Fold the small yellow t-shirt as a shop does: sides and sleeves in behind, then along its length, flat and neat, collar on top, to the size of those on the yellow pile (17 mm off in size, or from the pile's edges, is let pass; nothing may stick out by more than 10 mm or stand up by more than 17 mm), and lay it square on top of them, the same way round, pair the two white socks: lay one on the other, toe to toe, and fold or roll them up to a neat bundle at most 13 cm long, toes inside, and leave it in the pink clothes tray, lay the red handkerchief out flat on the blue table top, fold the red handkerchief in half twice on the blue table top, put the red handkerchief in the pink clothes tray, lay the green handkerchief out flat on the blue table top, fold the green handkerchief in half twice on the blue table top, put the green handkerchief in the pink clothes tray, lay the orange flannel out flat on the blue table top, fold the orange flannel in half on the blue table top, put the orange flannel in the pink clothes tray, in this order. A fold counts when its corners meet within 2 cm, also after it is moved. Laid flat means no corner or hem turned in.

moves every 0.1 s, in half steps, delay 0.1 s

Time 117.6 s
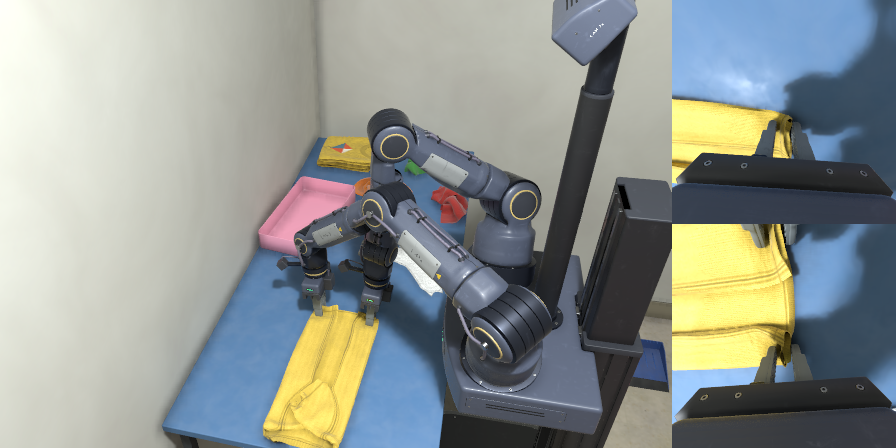C538 R516795521491599495526508596018e527659524 L483795530505599491526507596018e524685496

R499502496502500501496 L500506494500500500496
R500502494 L501504492
R499504496500500500493 L502504494500500500493
R501504492500498500493 L501504492501500498493
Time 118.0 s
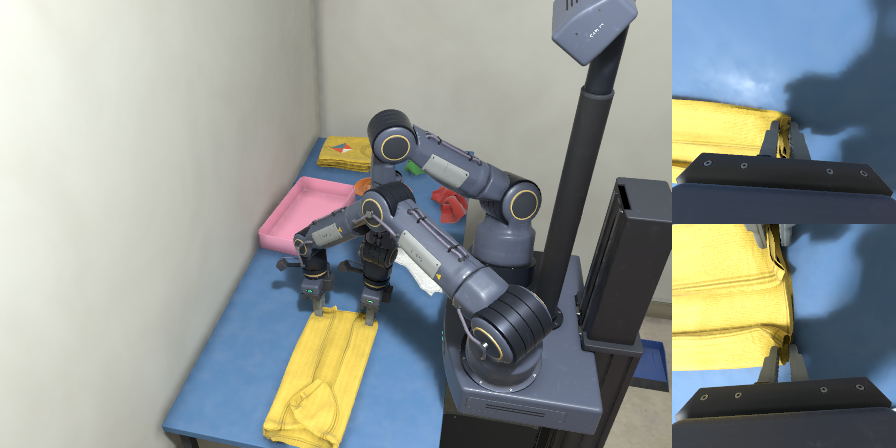C538 R516795520490599495526508596006e527659523 L483795530505599491526507596006e524685496

R500502494 L501504490
L501504490
hold
hold
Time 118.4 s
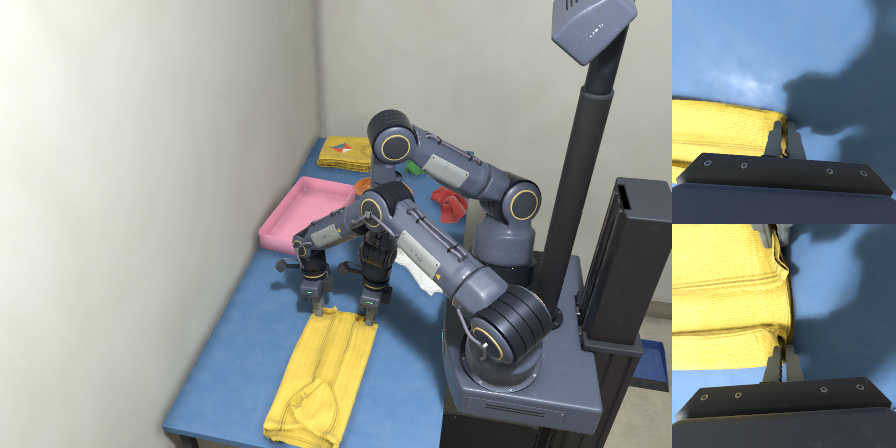C538 R516795519490599495526507596006e528659522 L483795529506599492526507596006e524684495

R501504496
hold
hold
R500496494503500499500 L501498490
R500488487 L499490485503500499500
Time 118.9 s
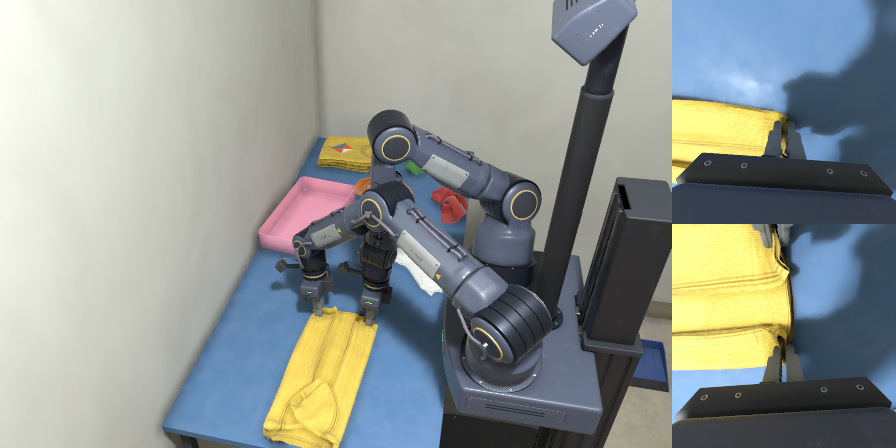C538 R516795519491599496526506596006e528658522 L483795528506599492526507596006e524684495

R498476482504502499500 L494478479504500499500
R498466476507502498500 L494466475507500498500
R495460471509500499500 L495460471507500498500
R494458468507500498500 L494458468507500498500
